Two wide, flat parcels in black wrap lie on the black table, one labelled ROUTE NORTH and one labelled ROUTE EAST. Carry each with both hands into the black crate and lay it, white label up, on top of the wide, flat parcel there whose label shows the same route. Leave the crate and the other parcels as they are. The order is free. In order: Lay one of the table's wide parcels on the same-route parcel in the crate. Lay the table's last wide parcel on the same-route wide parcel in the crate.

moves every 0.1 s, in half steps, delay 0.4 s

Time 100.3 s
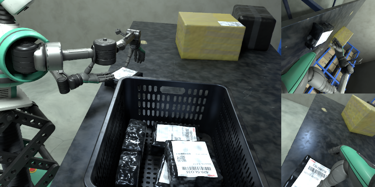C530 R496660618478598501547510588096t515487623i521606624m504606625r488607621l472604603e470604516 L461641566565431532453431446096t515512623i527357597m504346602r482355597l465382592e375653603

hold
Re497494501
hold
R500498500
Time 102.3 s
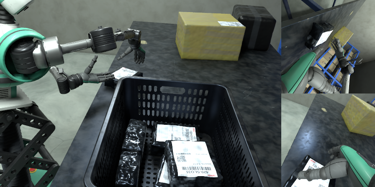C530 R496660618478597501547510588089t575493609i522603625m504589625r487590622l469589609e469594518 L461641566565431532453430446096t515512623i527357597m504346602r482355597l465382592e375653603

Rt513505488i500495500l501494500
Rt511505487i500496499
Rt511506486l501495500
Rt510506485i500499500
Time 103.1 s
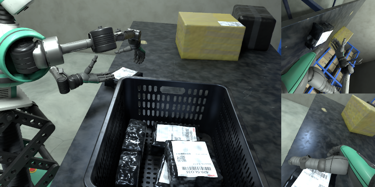C530 R496660618478597501547510588071t606503582i521590625m504589625r487590622l472578610e469594518 L461641566565431532453430446096t515512623i527357597m504346602r482355597l465382592e375653603

Rt505509484
Rt504508485
R500502500 L500502500
R497510503501500503500 L497512503496500499500
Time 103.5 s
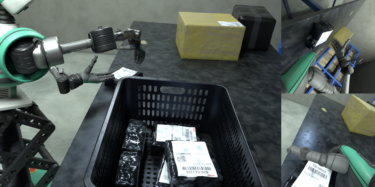C530 R496660618478597501547510588063t617512563i521590626m504589625r487590622l473577609e469594518 L461641566565431532453430446096t515512623i527357597m504346602r482355597l465382592e375653603

R491522507500500506500 L494524504495498496500
R485536512498500510500 L493536508492498493500
R482546515498498510500 L492546510490498492500e490512492
R488552508500498506500 L496554511e492510493
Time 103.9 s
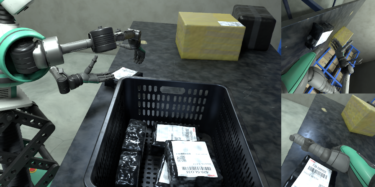C530 R496660618478597501547510588053t623522544i521590626m504589625r487590622l472576610e469594518 L461641566565431532453431446096t515512623i527357597m504346602r482355597l465382592e375653603

R496552500 L500554506e493510491
R498542493 L502542505e495508492
R495526490 L505526508e498504495
R488512481 L510514519e499498504
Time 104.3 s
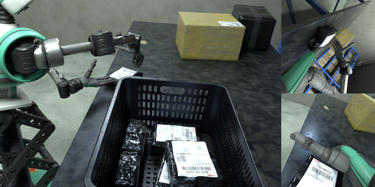C530 R493667620472596500546514588052t623523543i521590626m504589625r487590622l472576610e467601521 L459648568561430537450430449096t515512623i527357597m504346602r482355597l465382592e373656602

R481504470 L516504527e500494511
R480498463 L517498530500500500500e501492513
R480500463i500499500 L516498532
R481502465 L516498532
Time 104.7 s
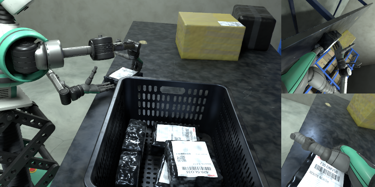C530 R492676620471596500545514588052t623523543i521590626m504589625r487590622l472576610e467605522 L460658570561430537450430449096t515512623i527357597m504346602r482355597l465382592e371657601

R481504471 L515496529
R484506479
L508496518
hold
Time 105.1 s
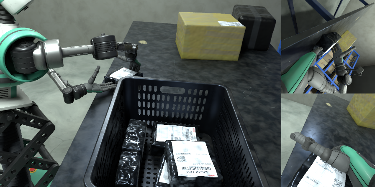C530 R489676613472596501545512588055t623523543i521593625m504592625r487593622l473582609e471600514 L463659575561431538450429450096t515512623i525357597m503347602r482355597l465382592e371656603

hold
L507496515509496493500
hold
hold
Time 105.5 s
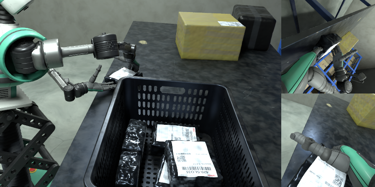C530 R487676610472596501545512589059t623523543i521596625m504596625r487595621l472585608e472599510 L464659577563433539452426453096t515512623i524358598m501346601r482355597l465382592e370656604

hold
hold
hold
R491510490497502503500
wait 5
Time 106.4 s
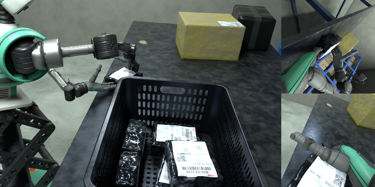C530 R487676610472596502545512589059t623523543i521596625m504596625r487595621l472585608e473599510 L464659577563434540452426453096t515512623i523357598m501346601r482355597l465382592e370656604

hold
Rl500491501
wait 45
R493490489497504503500 L507478511509498493500
R498470482497506503500e503468486 L507456505509500493500e510484514
R506450472497510503500 L508436496512506492500e514478520
R515436461496514500500 L510424491512510492500e513474522
R523428449496518500500 L514416484510514491500e516472519
R529424440497522503500 L519412477511516489500e522470517
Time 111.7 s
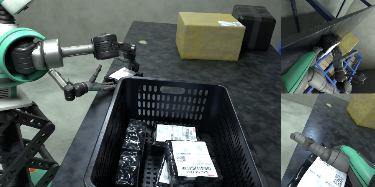C530 R487675610471596502545512588059t623523543i521596625m504596625r487595621l472586608e473598509 L464658577564434540452426454096t515512623i524357597m500345600r482355597l465382592e370656604

R531426435497522503500 L523414472511516489500e526470510
R531426433495522502500 L526414469509514488500e530472505
R531428433495520502500 L527416467509514488500e532472499
R531430433495518502500 L528418466509512488500e534472494
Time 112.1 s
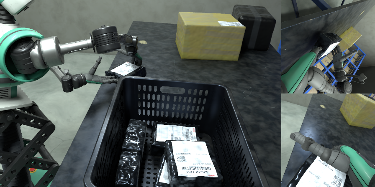C530 R492661604472596504553512584059t623523543i521597625m504596625r487595621l472584608e474588502 L466644572567434534448426458096t515512623i524355595m500344598r482354596l465382592e372652608

R532430431495518502500 L528418464507512488500e536470490
R531430428495518502500 L529422462507512488500e537470486
R529432428495518502500e495494445 L530424460507510488500e539470482
R530432426492518504500e494500447 L531424458507510488500e540470479
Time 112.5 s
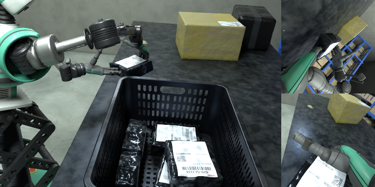C530 R500645591472596507565513575059t623523543i520597625m505595625r487595621l472584608e474579489 L470629564570433525442426466096t515512623i524355595m500344598r482353595l465382592e377647609

R530434424492518504500e490494453 L531426456505512487500e538468478
R530434424493518502500e486488456 L531430458505512487500e540454483
R529436423495518502500e486488458 L531432456506512485500e541440487
R527438421494520504500 L532434454506512485500e541432487
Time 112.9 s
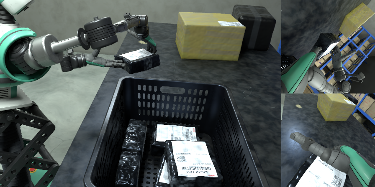C530 R508630577473596509574514566058t623523543i520597625m505595625r487595621l472584608e472575477 L475613554571432519437427473096t515512623i524355595m500344598r483353595l465382592e385642605

R528440419492520504500 L531436452503514486500e535434487
R527442416493520502500 L531438452503516486500e530444483
R525444415493518502500e493506467 L531442452504516484500e527440484
R524448413492520504500 L529446451504518484500e523440485
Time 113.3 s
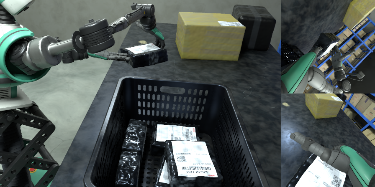C530 R517617561474596509581517556058t623523543i520597625m504595625r487595621l472584608e470574467 L480600542571430512433428480096t515512623i525355595m499344599r483353595l465382592e393634600

R525452409494520504500 L530448449504520484500e520436486
R523452408494520504500 L528452448502520484500e517446483
R520456407492522504500 L528456448502522484500e515456478
R518460406492522504500e495510479 L528458447501524485500e512452479
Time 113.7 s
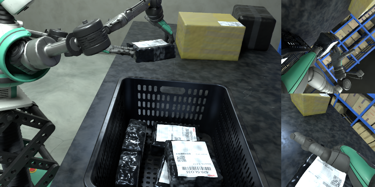C530 R524605544475596509588519544058t623523543i521597625m504595625r487595621l472584608e467573460 L485588530569428503429431490096t515512623i525355595m499344599r483354596l465382592e400621596

R515468403493522506500e495514479 L527462446499524485500e509462476
R513476402495522509500e492506480 L526470448499524485500e510478474
R506480421495518507500 L522478457500520487500e506480479
R499488446495514507500 L517486472500514489500e504476484
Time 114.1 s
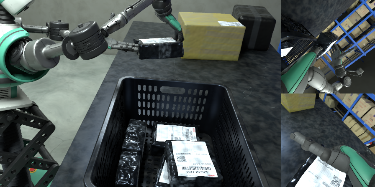C530 R531595524475596509593521530058t623523543i521597625m504595625r487595621l472583609e465573455 L490579517565425493425434504096t515512623i525355596m499344599r483354596l465382592e404610593

R495492474496508505500 L511490489500506489500e502484490
hold
hold
hold
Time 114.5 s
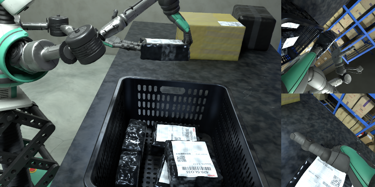C530 R536591505473596510596525515058t623523543i521597625m504595625r487595621l472583609e464575451 L493574505561422482425437519096t515512623i525356596m499345599r482355597l465382592e405603589

hold
hold
hold
R492498480499506504500 L513492494499504491500
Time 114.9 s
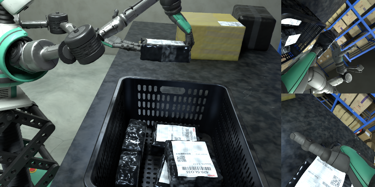C530 R536590502472596510596527512058t623523543i521597625m504595625r487595621l471583609e464575450 L494573503559422480425437523096t515512623i525356596m499345600r482355598l465382592e405600588

R495502456497512507500 L516492480496512492500
R497514435497518514500 L518500468496520494500
R494528425497524518500 L521510465497526497500e503506486
R490548430498524523500 L524522470497526503500e502496490
